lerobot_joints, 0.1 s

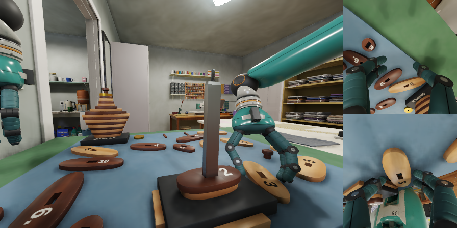R joints 115 60 -108 88 134 -83 149, 429 -193 892, -52 12 -85, -34 -94 7, 58, tips 0 -39 146, 12 36 147, -12 37 146. L joints 81 92 -49 117 -79 94 98, 419 328 975, 0 0 -100, 65 76 0, 57, tips 0 37 146, 12 -36 147, -12 -36 147. Torso joints 434. Base. Head 0 5. Camera 195 0 1035, 100 0 -9, 0 -100 0
{"right_j1.pos": 114.9, "right_j2.pos": 60.2, "right_j3.pos": -108.3, "right_j4.pos": 88.4, "right_j5.pos": 133.9, "right_j6.pos": -83.0, "right_j7.pos": 148.9, "right_grip.pos": 46, "right_thumb_x.pos": 0.0, "right_thumb_y.pos": -38.6, "right_thumb_z.pos": 145.6, "right_index_x.pos": 11.5, "right_index_y.pos": 36.4, "right_index_z.pos": 146.5, "right_middle_x.pos": -11.5, "right_middle_y.pos": 36.8, "right_middle_z.pos": 146.2, "left_j1.pos": 81.0, "left_j2.pos": 91.6, "left_j3.pos": -49.3, "left_j4.pos": 117.4, "left_j5.pos": -78.9, "left_j6.pos": 93.9, "left_j7.pos": 97.8, "left_grip.pos": 45, "left_thumb_x.pos": 0.0, "left_thumb_y.pos": 37.3, "left_thumb_z.pos": 145.8, "left_index_x.pos": 11.5, "left_index_y.pos": -36.5, "left_index_z.pos": 146.5, "left_middle_x.pos": -11.5, "left_middle_y.pos": -36.4, "left_middle_z.pos": 146.7, "t1.pos": 433.6, "forward.pos": 0.0, "left.pos": 0.0, "turn_left.pos": 0.0, "pan.pos": 0.0, "tilt.pos": 5.0}

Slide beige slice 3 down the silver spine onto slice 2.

{"right_j1.pos": 114.7, "right_j2.pos": 60.2, "right_j3.pos": -108.3, "right_j4.pos": 88.3, "right_j5.pos": 133.8, "right_j6.pos": -82.9, "right_j7.pos": 148.6, "right_grip.pos": 43, "right_thumb_x.pos": 0.0, "right_thumb_y.pos": -38.0, "right_thumb_z.pos": 145.6, "right_index_x.pos": 11.5, "right_index_y.pos": 32.4, "right_index_z.pos": 146.5, "right_middle_x.pos": -11.5, "right_middle_y.pos": 32.8, "right_middle_z.pos": 146.2, "left_j1.pos": 81.0, "left_j2.pos": 91.5, "left_j3.pos": -49.3, "left_j4.pos": 117.4, "left_j5.pos": -78.9, "left_j6.pos": 94.0, "left_j7.pos": 97.8, "left_grip.pos": 45, "left_thumb_x.pos": 0.0, "left_thumb_y.pos": 37.7, "left_thumb_z.pos": 146.0, "left_index_x.pos": 11.5, "left_index_y.pos": -36.8, "left_index_z.pos": 146.6, "left_middle_x.pos": -11.5, "left_middle_y.pos": -36.7, "left_middle_z.pos": 147.0, "t1.pos": 433.4, "forward.pos": -0.1, "left.pos": 0.0, "turn_left.pos": 0.0, "pan.pos": 0.0, "tilt.pos": 5.2}
